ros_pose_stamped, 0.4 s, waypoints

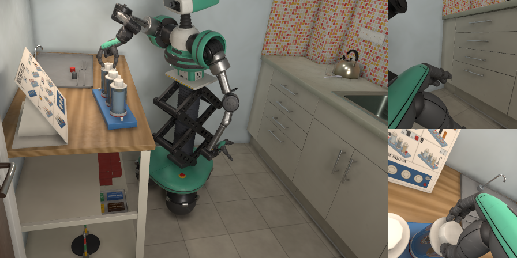R 549 19 1036, 3 0 -100, 71 -70 2, 38, tips 12 19 125, 23 70 125, 6 74 126, -10 42 56, -22 42 51. L -112 350 508, -77 31 -55, 60 63 -48, 96, tips 15 12 123, 21 -106 124, 4 -106 125, -13 -107 122, -28 -104 102. Base. Camera 1288 1376 1532, -63 -62 -47, -74 66 12
right_pose: {position: {x: 0.5494, y: 0.0190, z: 1.0357}, orientation: {x: 0.923, y: 0.384, z: 0.011, w: 0.007}}
right_gripper: {position: 0.0380}
right_thumb: {thumb_x: 0.0125, thumb_y: 0.0186, thumb_z: 0.1245}
right_index: {index_x: 0.0235, index_y: 0.0696, index_z: 0.1251}
right_middle: {middle_x: 0.0062, middle_y: 0.0736, middle_z: 0.1256}
right_ring: {ring_x: -0.0103, ring_y: 0.0425, ring_z: 0.0559}
right_little: {little_x: -0.0218, little_y: 0.0421, little_z: 0.0509}
left_pose: {position: {x: -0.1118, y: 0.3503, z: 0.5082}, orientation: {x: -0.424, y: -0.772, z: 0.054, w: 0.470}}
left_gripper: {position: 0.0960}
left_thumb: {thumb_x: 0.0151, thumb_y: 0.0120, thumb_z: 0.1231}
left_index: {index_x: 0.0211, index_y: -0.1057, index_z: 0.1242}
left_middle: {middle_x: 0.0040, middle_y: -0.1062, middle_z: 0.1253}
left_ring: {ring_x: -0.0125, ring_y: -0.1069, ring_z: 0.1215}
left_little: {little_x: -0.0281, little_y: -0.1044, little_z: 0.1022}
base: {forward: 0.0000, left: 0.0000, turn_left: 0.000}

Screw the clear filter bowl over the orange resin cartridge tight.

right_pose: {position: {x: 0.5476, y: 0.0214, z: 1.0358}, orientation: {x: 0.819, y: 0.574, z: 0.004, w: 0.009}}
right_gripper: {position: 0.0487}
right_thumb: {thumb_x: 0.0142, thumb_y: 0.0128, thumb_z: 0.1245}
right_index: {index_x: 0.0235, index_y: 0.0783, index_z: 0.1250}
right_middle: {middle_x: 0.0062, middle_y: 0.0808, middle_z: 0.1255}
right_ring: {ring_x: -0.0103, ring_y: 0.0425, ring_z: 0.0589}
right_little: {little_x: -0.0208, little_y: 0.0401, little_z: 0.0529}
left_pose: {position: {x: -0.1119, y: 0.3501, z: 0.5083}, orientation: {x: -0.424, y: -0.772, z: 0.054, w: 0.470}}
base: {forward: 0.0000, left: -0.0001, turn_left: 0.000}
